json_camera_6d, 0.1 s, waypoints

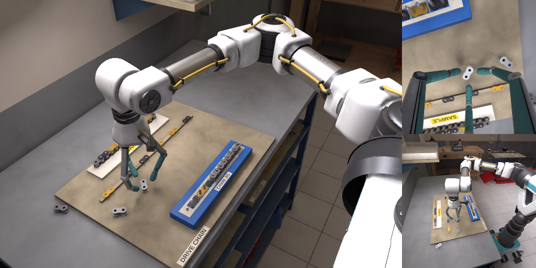R -152 115 870, 3 76 65, -98 16 -14, 40, tips 0 -27 199, 23 13 199, -23 13 199. Base. Camera 694, -3 -76 -65
{"arm": {"position": [-0.152, 0.115, 0.870], "rotation": [0.206, 0.634, -0.745, -0.978, 0.156, -0.137], "gripper": 0.040, "thumb": [0.000, -0.027, 0.199], "index": [0.023, 0.013, 0.199], "middle": [-0.023, 0.013, 0.199]}, "base": [0.000, 0.000, 0.000]}

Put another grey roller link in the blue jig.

{"arm": {"position": [-0.152, 0.129, 0.880], "rotation": [0.241, 0.627, -0.741, -0.970, 0.179, -0.164], "gripper": 0.031, "thumb": [0.000, -0.021, 0.199], "index": [0.019, 0.011, 0.199], "middle": [-0.019, 0.011, 0.199]}, "base": [0.000, 0.000, 0.000]}
